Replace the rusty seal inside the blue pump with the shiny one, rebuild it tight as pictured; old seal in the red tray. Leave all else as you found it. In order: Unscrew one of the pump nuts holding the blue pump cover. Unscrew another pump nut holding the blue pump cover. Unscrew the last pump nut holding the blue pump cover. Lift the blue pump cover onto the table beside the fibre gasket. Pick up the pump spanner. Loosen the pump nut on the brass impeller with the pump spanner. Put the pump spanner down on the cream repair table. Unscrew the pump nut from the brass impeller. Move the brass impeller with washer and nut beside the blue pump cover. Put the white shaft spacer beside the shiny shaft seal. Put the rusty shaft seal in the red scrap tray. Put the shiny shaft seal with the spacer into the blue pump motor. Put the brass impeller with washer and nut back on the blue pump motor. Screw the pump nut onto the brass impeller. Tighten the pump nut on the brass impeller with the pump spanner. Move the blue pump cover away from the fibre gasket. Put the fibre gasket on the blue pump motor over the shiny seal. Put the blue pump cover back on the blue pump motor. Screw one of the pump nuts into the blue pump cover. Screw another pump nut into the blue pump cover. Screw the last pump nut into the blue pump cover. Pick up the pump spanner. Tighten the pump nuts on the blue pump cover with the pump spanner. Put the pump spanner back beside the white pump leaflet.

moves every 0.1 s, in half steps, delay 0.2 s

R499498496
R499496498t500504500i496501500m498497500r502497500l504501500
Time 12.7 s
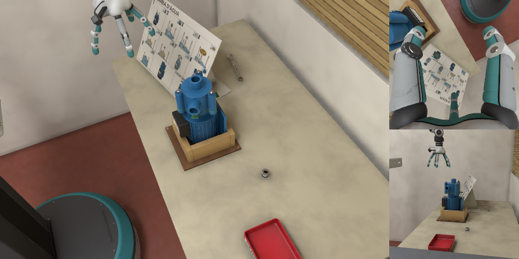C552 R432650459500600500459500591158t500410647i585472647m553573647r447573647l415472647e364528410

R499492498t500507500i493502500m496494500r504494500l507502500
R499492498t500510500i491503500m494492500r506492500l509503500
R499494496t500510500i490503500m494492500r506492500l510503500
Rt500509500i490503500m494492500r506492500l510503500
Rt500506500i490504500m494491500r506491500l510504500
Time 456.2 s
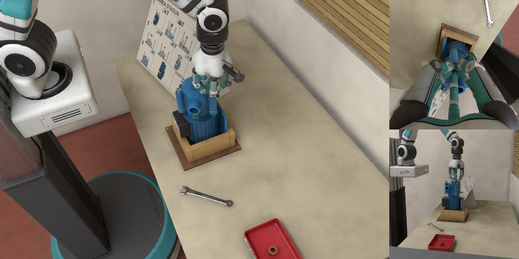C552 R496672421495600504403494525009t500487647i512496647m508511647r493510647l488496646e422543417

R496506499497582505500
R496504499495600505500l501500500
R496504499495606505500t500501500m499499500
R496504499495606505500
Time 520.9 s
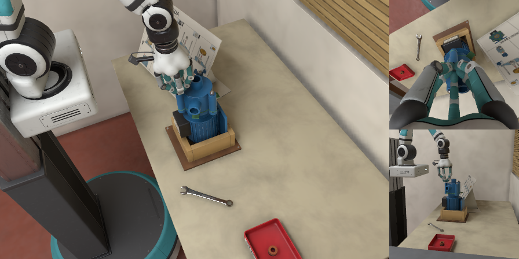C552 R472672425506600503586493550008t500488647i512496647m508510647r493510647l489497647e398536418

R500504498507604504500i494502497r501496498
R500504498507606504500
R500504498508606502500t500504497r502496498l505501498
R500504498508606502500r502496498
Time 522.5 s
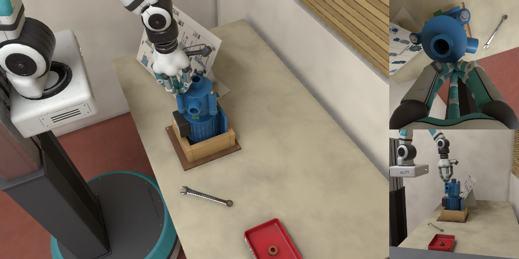C552 R471672425507600503415507448006t500489646i512496647m506509647r493509647l489497647e398536418

Rr505497497l500500499
hold
Rl501500500
R502494499
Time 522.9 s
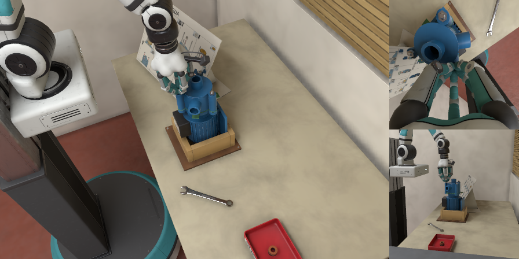C552 R471673425507600503404507472005t500489646i512496647m507509647r493509647l488496647e398536418

R500488498500492500500
R500490498498454500500t500502499m498498499r504498498
R500496500495416497500t500500501m499500500r501500499
R500498500493398496500m500501500r501500500
R499498498492396498500m499500500
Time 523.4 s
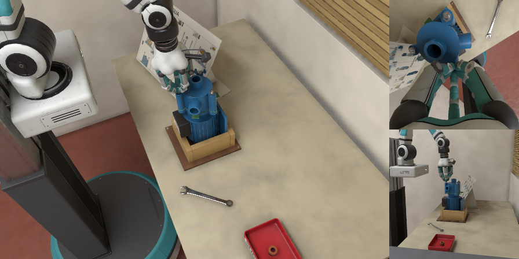C552 R472671425506600503409507459005t500490646i512496647m506509646r494508647l488496647e397536417

R499498498494396499500t500500499m500499500
R500500498495396497500
R500500498495396497500m499499499
R499500498492396498500
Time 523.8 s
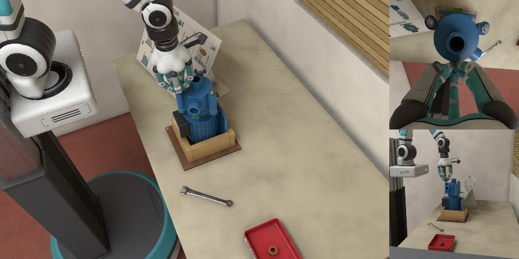C552 R472671425506600502463505407007t500489648i512496647m507510647r493509647l487496648e397536417

R498498500492396498500t500501500l502501499
R500498500495396497500
R500498498495396497500
R499500498492394498500
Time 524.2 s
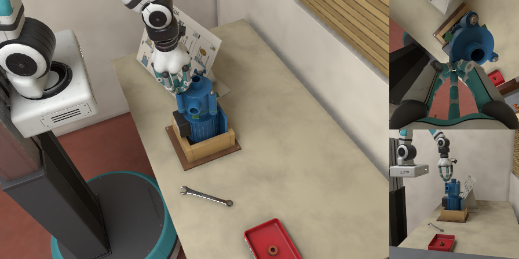C552 R472671425506600502539500408007t500488647i512496647m507510647r493509647l488496648e397536417

R499500498492394498500
R500500500495396497500
R500500498495396497500
R499498498492396498500
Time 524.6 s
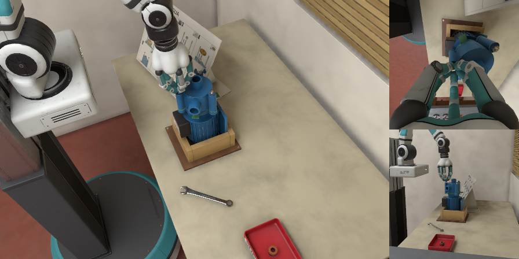C552 R472671425506600502593495463007t500488647i512496647m507510647r493509647l488496648e397536417

R499498498492396498500
R500500500493396496500
R500500500495396497500
R499498498494396499500
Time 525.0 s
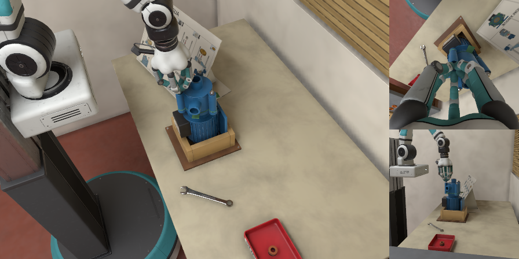C552 R472671425506600502592493539007t500488647i512496647m507510647r493509647l488496648e397536417

R499498498492396498500
R500500498493396496500
R500500500493396496500
R499500498492396498500
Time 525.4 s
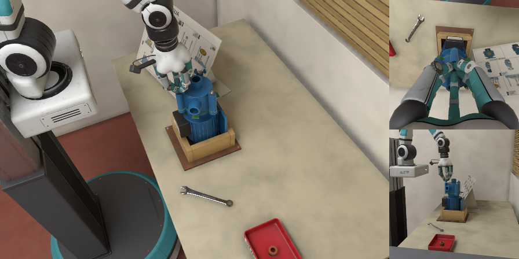C552 R472671425506600503538495592007t500488647i512496647m507510647r493509647l488496648e397536417

R499498498494396499500
R500498498495396497500
R500498500495396497500
R498500500493396496500
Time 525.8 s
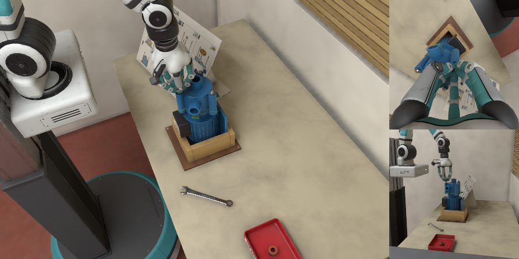C552 R472671425506600503463500593007t500488647i512496647m507510647r493509647l488496648e397536417

R499500498493396496500
R499500498494408499500
R500498498496446499500
hold
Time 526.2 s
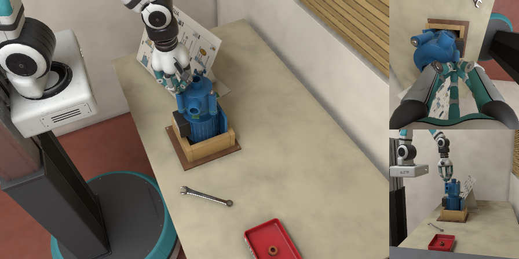C552 R472671425507600503408505540007t500488647i512496647m507510647r493509647l488496648e397536417

hold
R498508500
R498516500502508500500
R499512498504544501500
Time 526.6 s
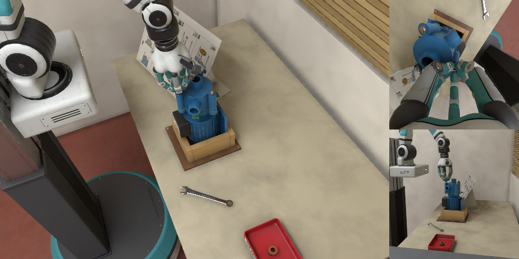C552 R472671425506600502402506517007t500488647i512496647m507510647r493509647l488496648e397536417

R500504498506582501500
R500506498506602501500t500501499
R500506498507606504500i498502499l502500499
R500504500507606504500m498499499
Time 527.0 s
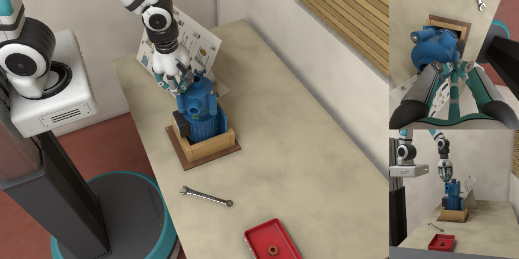C552 R472672425507600503411505546007t500488647i511495647m508510647r494510647l488496647e398536418

R500504500507606504500m497498499
R500504500507606504500
R500504498508606502500i497502498r500498498
R500504498506606501500i497503498m497498499
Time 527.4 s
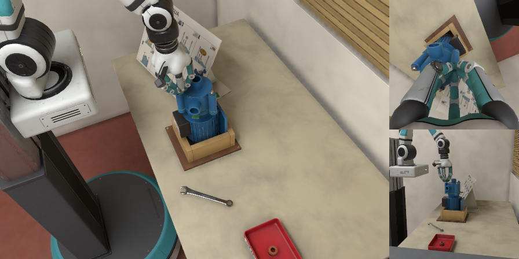C552 R472673425506600503469499595008t500488647i512496647m508510647r494510647l488496647e398536418

R500504500505606503500t500502499
R500504500507606504500r501497499
R500504498508606502500i497503498m497498498r501498500l502501499
R500504498508606502500m497497498r501499500l503501499
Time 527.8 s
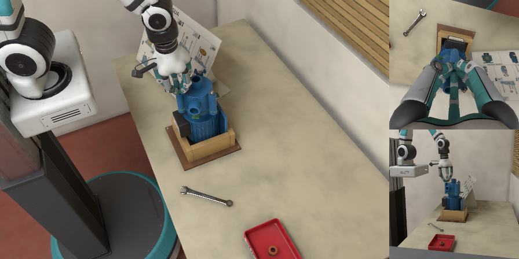C552 R472673425507600502545495589007t500488647i511496647m507510647r493510646l488496647e398536418

R500504498507606504500r502499500
R502504499507606504500i496503498
R502504499508606502500t500502499l504501498
R500504498508606502500m496497498
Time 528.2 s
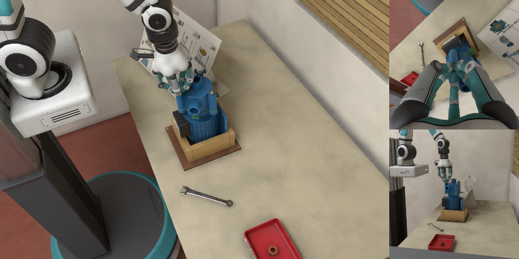C552 R471673425506600503595493532007t500489647i511496647m507510647r493510647l488496647e398536418

R500504498508606502500t500503500r502498499
R500504498507606504500l505501498
R500504498507606504500t500503499i496504498m496497497r502498498
R500506498507606504500m498497498
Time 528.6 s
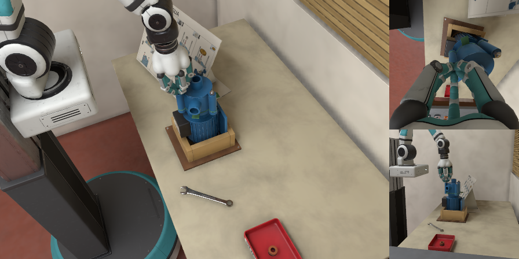C552 R472673425507600503590495456007t500489647i511496647m507509647r493510647l488496647e398536418

R500506498506606501500m499498499l505501497
R500506498505606503500m499499499r502497498
R500504498507606504500m499499499l506502497
R500504498508606502500
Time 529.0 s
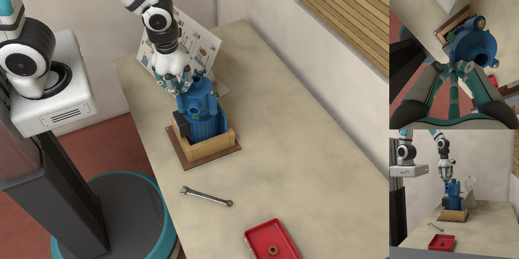C552 R472673425507600503533500405007t500489647i510497647m507510647r493510647l488496647e398536418

R500506498506606501500t500503498i496502498m499498499r502496498
R500504498507606504500l506501497
R500504498507606504500
R499506498507606504500t500501499l507501497
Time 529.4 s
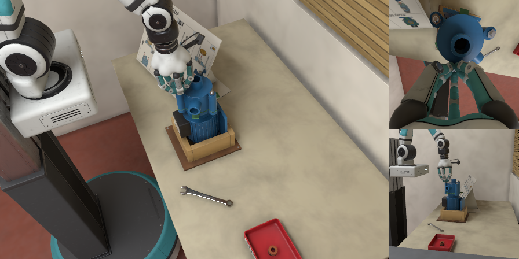C552 R472673425507600503457505410007t500489647i511498647m507510647r493510647l488497647e398536418

R499504498506596501500t500501500i496501498r502495498l507501496
R499504498504560501500t500501500
Rt500501500
Rr502495498
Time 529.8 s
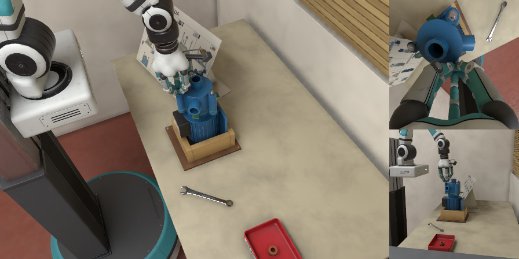C552 R472673425507600503407507464008t500489647i511497647m507510647r493510647l489497647e398536418

Rm498497499r501495498
R500504498t500501499
R500496498i496501497
R500490498498492500500t500500499i498501497m499498498r500496497l503501497
R500490498496454499500t500500499i499500498m500499498r500498498l500500499
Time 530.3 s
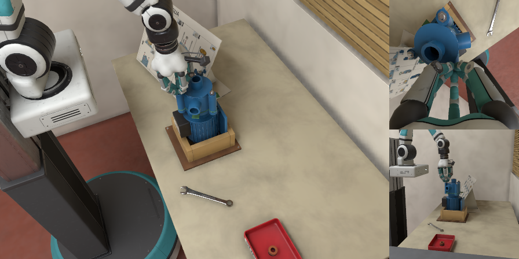C552 R472673425507600503404507473008t500488647i511497647m507510647r494509647l490496646e398536418

R498494500494416499500i501500500m500500499r499501499l498500500
R500498498494398499500i501500501r500501501l498500501
R500500498495396497500i501500501
R500500498495396497500
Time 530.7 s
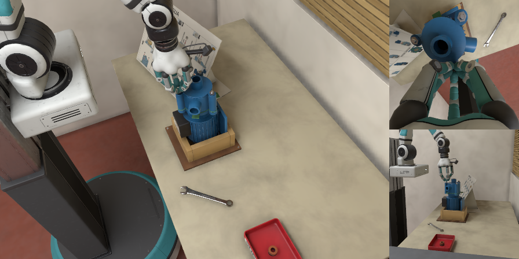C552 R472671425506600502424506436009t500487647i511496646m507510646r493510646l489496646e397536417

R498500500493396496500
R499500498492396498500r500500499
R499500498492396498500
R500500498495396497500
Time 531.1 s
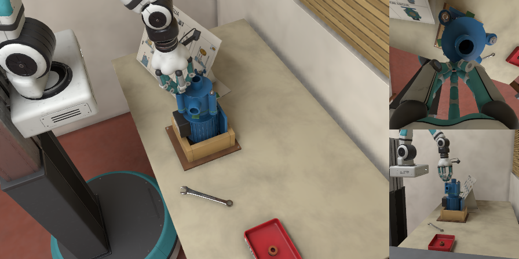C552 R472671425507600502491503400010t500487647i512496647m507510647r493510647l488496646e397536417

R500500500495396497500
R499500498492396498500
R499500498492394498500
R500500500494394499500
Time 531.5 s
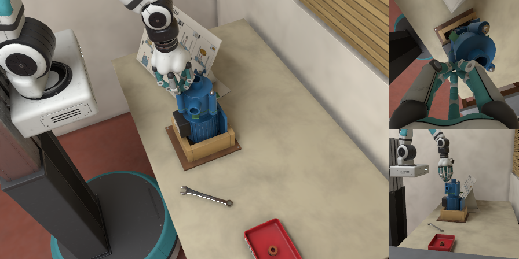C552 R472672425507600503563498423010t500487647i512496647m507510647r492511647l488496646e397536417

R500500500495396497500
R500500498495396497500
R499500498493396496500
R499500498492396498500
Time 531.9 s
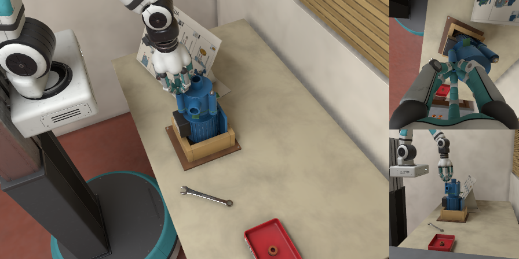C552 R472672425507600503599494490010t500487647i512496647m507510647r492511647l488496646e397536417

R499498498492396498500
R500500498493396496500
R500500500495396497500
R498500500494396499500
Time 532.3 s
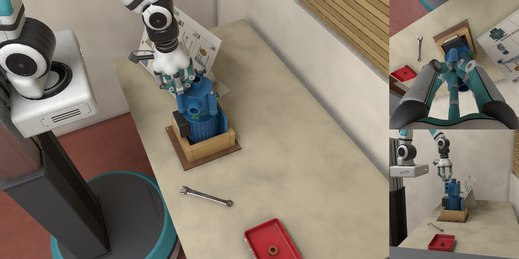C552 R472672425506600502578493563010t500487647i512496647m507510647r492511647l488496646e397536417

R499500498492396498500
R500500498493396496500
R500498498493396496500
R499498498493396496500
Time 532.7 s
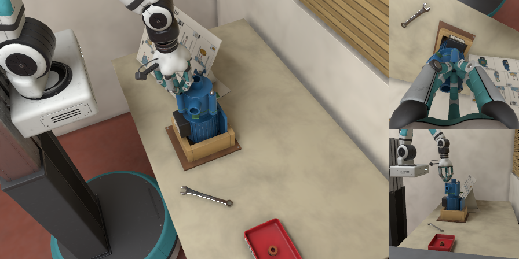C552 R472672425506600503511497599010t500487647i512496647m507510647r492511647l488496646e398536418

R498500500494396499500
R498500500494396499500
R500500498493394496500
R500500498493394496500
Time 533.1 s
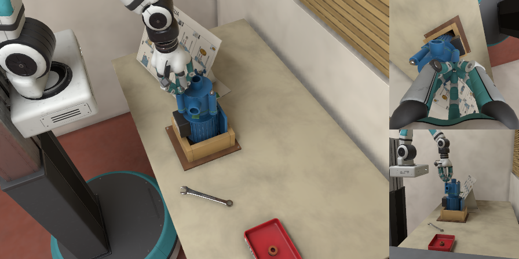C552 R472672425506600503438502579010t500487647i512496647m507510647r492511647l488496646e398536418

R498500500495408497500
R499500498498448500500
hold
R500498498
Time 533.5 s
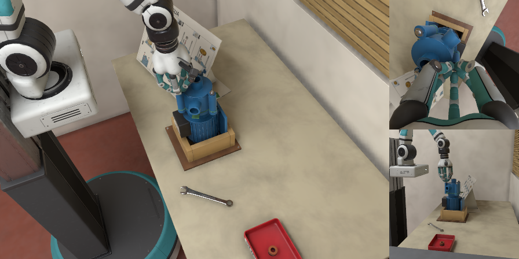C552 R472672425507600503402506520010t500487647i512496647m507510647r492511647l488496646e398536418

hold
R500502500
R498510500
R499514498500512500500
R500512498502552500500
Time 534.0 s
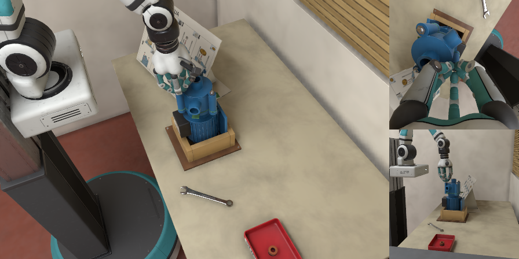C552 R472672425506600503402505518010t500487647i512496647m507510647r492511647l488496646e398536418

R500508500506588501500r501499500
R500504500508602502500
R500502500508606502500r502498500
R500502498507606504500m497499499r502498499l502500500
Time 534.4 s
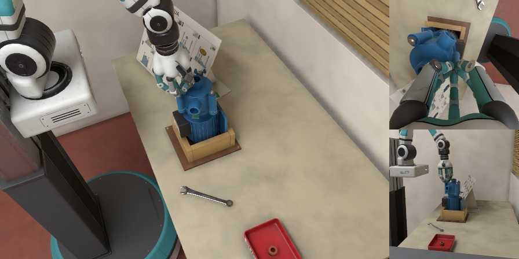C552 R472674425506600502414504550011t500487647i513495647m509510647r492512647l487496647e400536418

R500504498507606504500i498502499r501497499
R500502500507606504500t500502500m496499499
R500502500507606504500
R500504498507606504500t500503499i498504498r500497498l502499499
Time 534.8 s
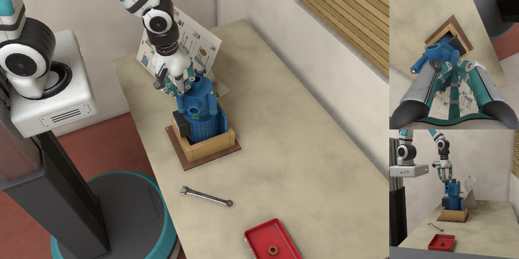C552 R472674425506600503474499596011t500486647i513495647m509511647r494512647l487497647e400536418

R500504498506606501500i498504498m497498498
R500504500506606501500i497504498m497497498r500497498
R500502500508606502500l502499499
R500502498509606504500t500503498i497504498
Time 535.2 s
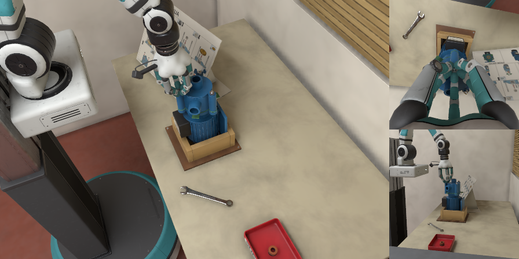C552 R472674425507600502549495587010t500487647i513495647m508512647r494511647l488496647e400536418

R502502499507606504500m496497498r501496498
R500504498507606504500i496503498r501496499
R500504498508606502500t500504498l503500498
R500502498508606502500i495502498
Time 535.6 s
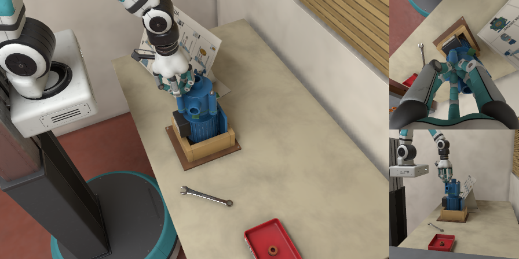C552 R472674425506600503596493527010t500486647i514497647m508511647r492510646l487496647e400536418

R500504500507606504500
R500504498507606504500t500505498r502497498
R500504498507606504500t500505497
R500504498507606504500i495504498l505499499
